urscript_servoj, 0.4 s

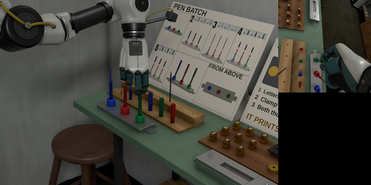R joints 29 24 66 6 -108 128, 450 -476 121, 24 19 -95, -74 -60 -31, 12, tips 14 32 124, 24 59 126, 6 59 125, -10 42 60, -21 41 54. Torso joints 436. Base. Camera -444 -1088 579, 75 52 -40, 57 -82 0
servoj([0.5066, 0.4202, 1.1480, 0.1051, -1.8916, 2.2366])
rq_move(224)
set_thumb([0.014, 0.032, 0.124])
set_index([0.024, 0.059, 0.126])
set_middle([0.006, 0.059, 0.125])
set_ring([-0.010, 0.042, 0.060])
set_little([-0.021, 0.041, 0.054])
set_torso([0.436])
set_base([0.000, 0.000, 0.0000])

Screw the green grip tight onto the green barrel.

servoj([0.4683, 0.4274, 1.1985, 0.0814, -1.8426, 2.0148])
rq_move(222)
set_thumb([0.015, 0.033, 0.124])
set_index([0.023, 0.061, 0.126])
set_middle([0.006, 0.060, 0.125])
set_ring([-0.010, 0.042, 0.063])
set_little([-0.021, 0.039, 0.058])
set_base([0.000, 0.000, 0.0001])
